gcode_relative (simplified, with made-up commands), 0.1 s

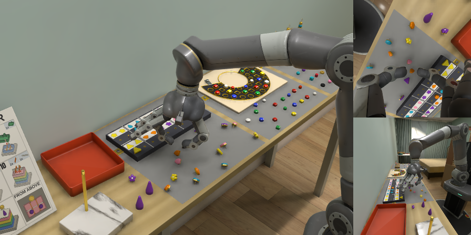R 560 -93 73, 6 9 -99, 99 14 7, 22, tips 0 -24 158, 30 124 157, 0 21 160, -30 124 157. Base. Camera 217 899 939, 27 -76 -59, -93 -37 5

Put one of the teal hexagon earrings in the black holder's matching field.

G91 G1 X-19.4 Y12.6 Z-1.3 A3.9 B0.4 C-2.9 S22.1
